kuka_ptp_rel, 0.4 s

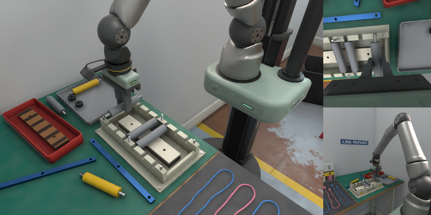R joints 21 24 11 113 -7 43 -7, 490 -95 83, 0 0 -100, 2 -100 0, 23. Torso joints 462. Base. Camera 786 392 539, -52 -57 -64, -73 68 -1

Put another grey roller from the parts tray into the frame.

PTP_REL {A1 -3.92, A2 0.74, A3 0.33, A4 1.44, A5 -0.66, A6 -2.12, A7 4.81}
GRIP(0.0)
